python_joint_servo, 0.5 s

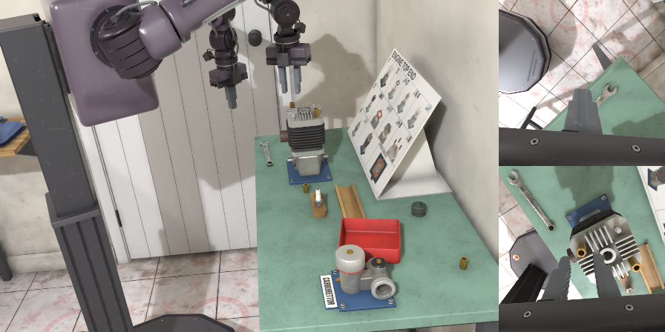R joints 109 2 -114 77 -71 23 122, 518 21 245, 0 0 -100, 68 -74 0, 27. L joints 107 53 -126 113 -65 1 -109, 426 252 151, 0 0 -100, 97 25 0, 0. Torso joints 810. Base. Camera -99 -1223 755, 31 83 -47, 91 -41 -11
right.servo_j([1.899, 0.042, -1.993, 1.339, -1.240, 0.406, 2.124])
right.gripper.move(0.027)
left.servo_j([1.864, 0.919, -2.204, 1.964, -1.138, 0.012, -1.895])
left.gripper.move(0.000)
torso.move(0.810)
base.move(0.000, 0.000, 0.000)

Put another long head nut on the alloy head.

right.servo_j([1.900, 0.035, -1.996, 1.331, -1.245, 0.412, 2.119])
left.servo_j([1.864, 0.920, -2.204, 1.965, -1.138, 0.012, -1.894])
base.move(0.052, -0.027, 0.003)
